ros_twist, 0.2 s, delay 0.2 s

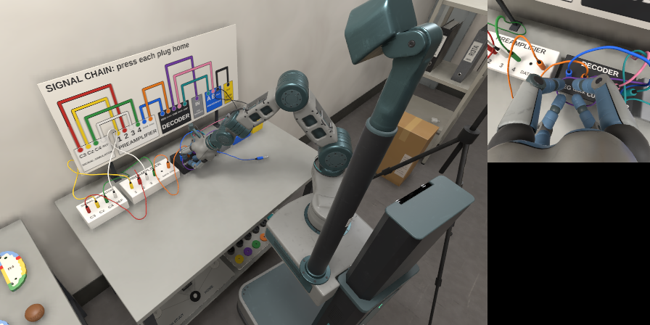R 595 257 88, 56 33 -76, -9 -89 -45, 25, tips 0 -23 158, 22 0 158, 0 21 158, -21 0 157. Base. Camera -282 600 965, 59 -41 -70, -53 -85 6

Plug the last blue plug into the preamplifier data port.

twist: {linear: {x: -0.066, y: -0.222, z: 0.002}, angular: {x: -0.87, y: 0.66, z: 0.47}}
gripper: {position: 0.024}
thumb: {thumb_x: 0.000, thumb_y: 0.000, thumb_z: 0.000}
index: {index_x: 0.000, index_y: 0.000, index_z: 0.000}
middle: {middle_x: 0.000, middle_y: 0.000, middle_z: 0.000}
ring: {ring_x: 0.000, ring_y: 0.000, ring_z: 0.000}
cmd_vel: {linear: {x: 0.000, y: 0.000}, angular: {z: 0.00}}
